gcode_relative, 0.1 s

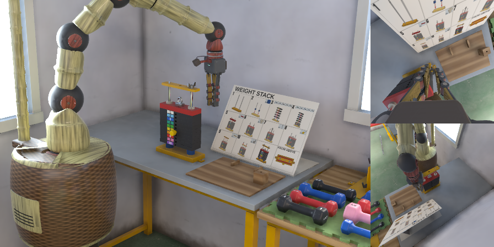R 525 -323 966, 0 -1 -100, -44 -90 1, 15. Base. Camera -1257 -1561 1562, 75 58 -30, 62 -79 1

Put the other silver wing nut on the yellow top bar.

G91 G1 X3.3 Y18.5 Z18.3 A0.0 B0.0 C0.0 S0.0
